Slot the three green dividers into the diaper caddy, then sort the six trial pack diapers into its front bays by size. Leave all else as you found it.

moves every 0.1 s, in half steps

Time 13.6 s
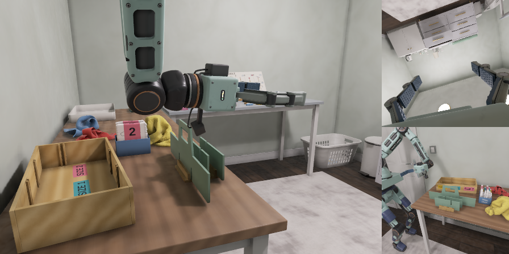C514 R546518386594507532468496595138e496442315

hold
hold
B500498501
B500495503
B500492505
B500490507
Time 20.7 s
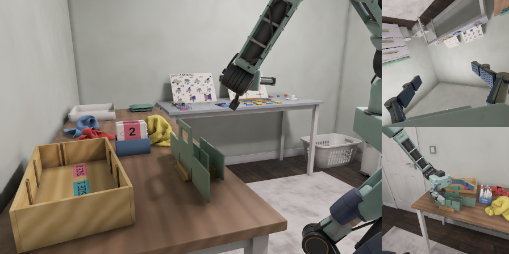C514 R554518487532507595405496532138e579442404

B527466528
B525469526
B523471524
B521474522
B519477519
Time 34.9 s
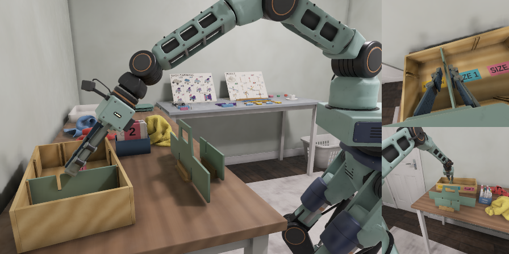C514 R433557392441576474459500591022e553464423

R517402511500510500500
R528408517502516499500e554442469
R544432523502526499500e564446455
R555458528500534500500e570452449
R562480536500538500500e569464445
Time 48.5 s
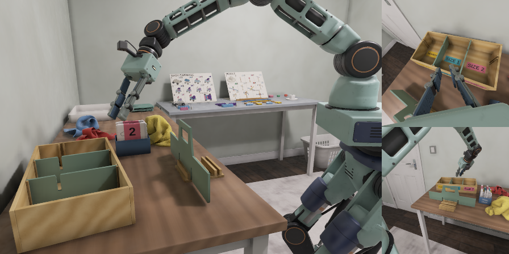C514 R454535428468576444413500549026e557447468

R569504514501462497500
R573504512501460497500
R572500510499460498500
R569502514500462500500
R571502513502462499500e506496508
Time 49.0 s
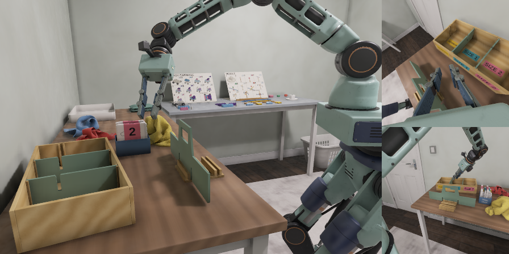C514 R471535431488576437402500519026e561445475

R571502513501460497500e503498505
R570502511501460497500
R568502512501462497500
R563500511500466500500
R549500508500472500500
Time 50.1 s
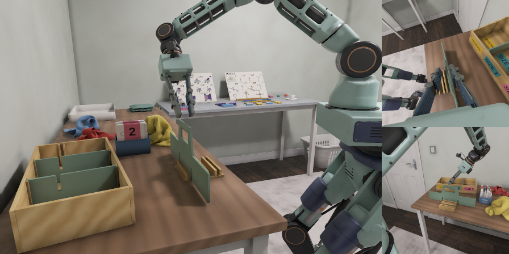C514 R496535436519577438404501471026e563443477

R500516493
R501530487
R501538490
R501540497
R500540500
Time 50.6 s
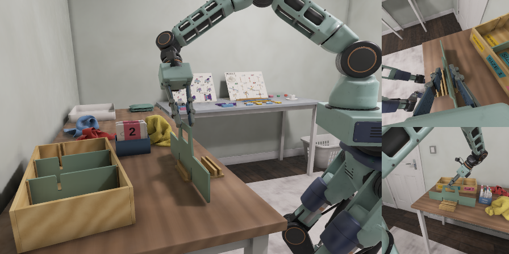C514 R496543434519576438404501471026e560446477

R500534500
R500518500
R501506502
hold
hold
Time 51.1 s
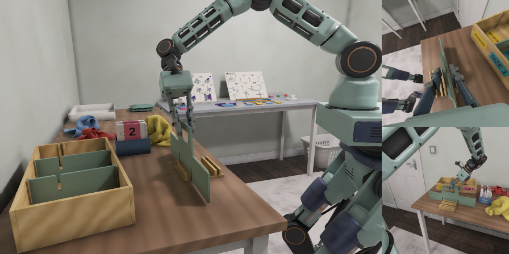C514 R497548434519576438404501471026e559448478

R500500500500500500474
hold
hold
hold
hold
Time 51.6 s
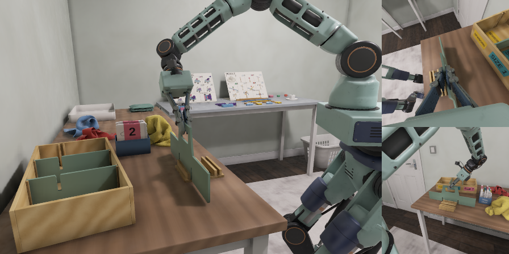C514 R497548434519576438404501471006e559448478

hold
R500496500
R500478500
R500454500
R500432500
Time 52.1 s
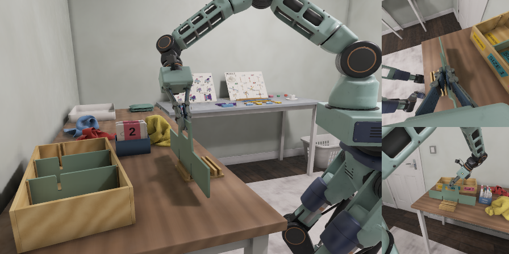C514 R497543434519576438404501471006e560446477

R500418500
R500410500
R500408500
R500426500
R500450500
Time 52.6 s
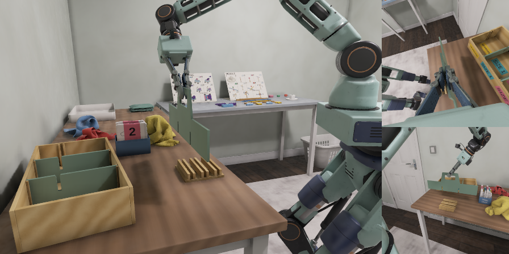C514 R496520434519577439404501472006e567438475

R500476500
hold
hold
R500500500
hold
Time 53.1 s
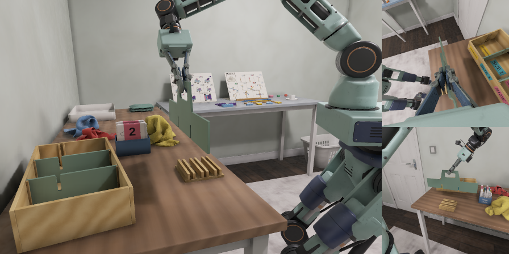C514 R496517434519576438404501471006e567438475

B506498500
B516496500
B527493500
B537490500
B547488501
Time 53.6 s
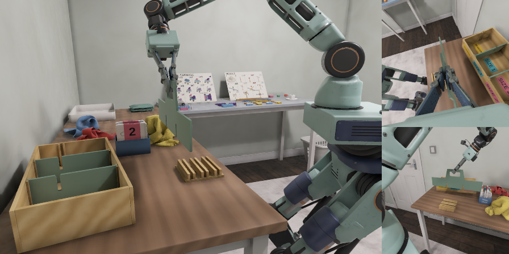C514 R484517439519577439404501471006e558438479

B554486501
R497500499 B558485500
B562483500
B564483500
B562484500
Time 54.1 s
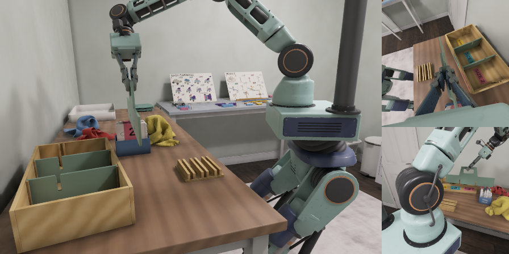C514 R452517452519576438404501471006e527438492

B560484500
R500500500 B555486501
B550487501
B541489500
B532492500
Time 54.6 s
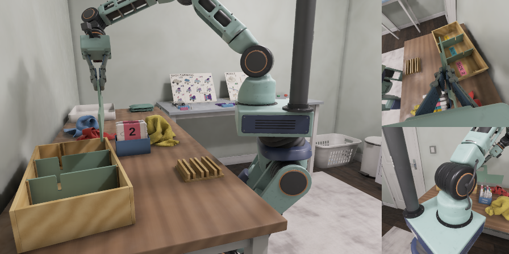C514 R428518462519576439404501471006e499438503

B521495500
R502498499501500502500 B510497500
hold
hold
R502498499
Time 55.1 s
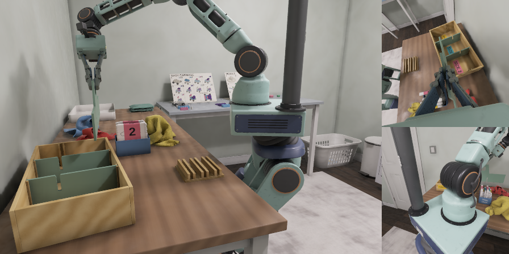C514 R423517464519577439404500471006e494438505

hold
hold
R499498477
R496498450500498500500
R492498423499494498500
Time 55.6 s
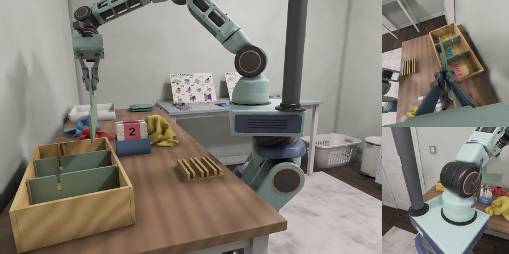C514 R423517459519577439404501470006e493438504

R490498408497494499500
R490498401497494499500
R491496400496494501500
R493496402
R491496400497496499500
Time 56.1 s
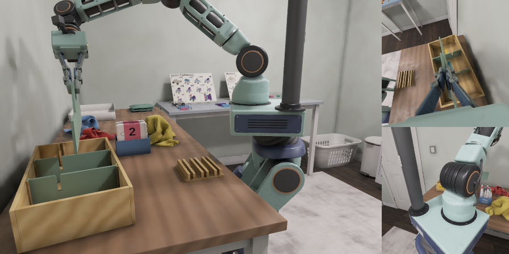C514 R420517433524575438406501465006e487442494

R491496400498494501500
R490502401497494499500
R491510410497496499500
R491520422497496499500
R495526448
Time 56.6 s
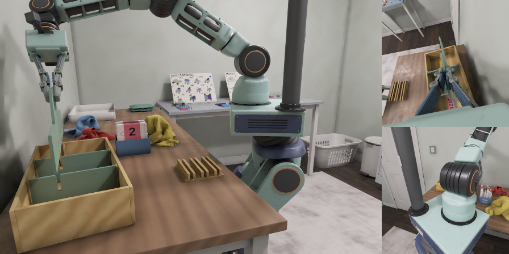C514 R418520406528574439409501459006e480451481

R497528473
R500516493498500501500
R502504499
hold
hold
R498508501
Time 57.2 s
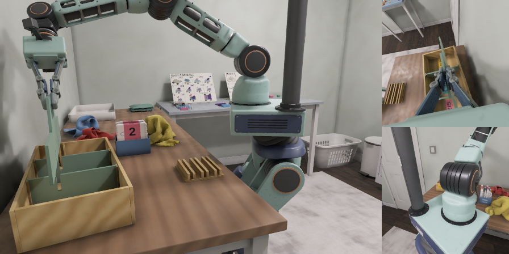C514 R418523404528574439409500459006e478453480

R500516500502500499500
R500520500
R500516500
R499514503
R501514504
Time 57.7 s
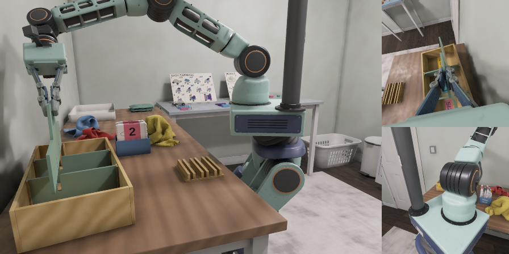C514 R417527404528574439409501459006e477455479

R501514502503500501500
R501514497504500502500
R501520497504500502500
R501526497
R501530497503500501500
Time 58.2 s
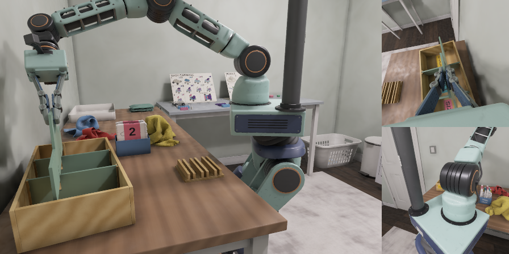C514 R418532404527576441409501459006e477456479

R502534496
R502540499501500502500e496508491
R500542500e493512493
R500538500
R500534500
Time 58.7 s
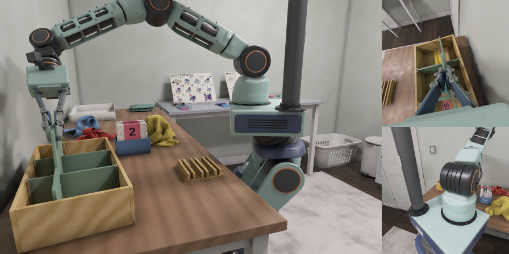C514 R418543403527577442409501459006e475459477

R500528500
R500520500
R500508500
hold
hold
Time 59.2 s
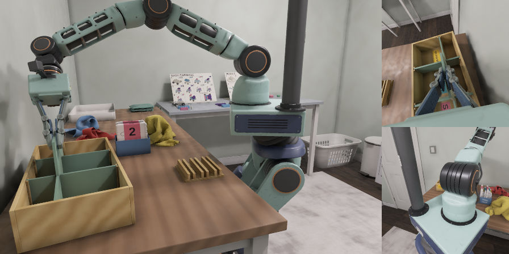C514 R418547403527577441409501459006e474461477

R500504500502500499520
hold
R500502500500500500500
hold
hold
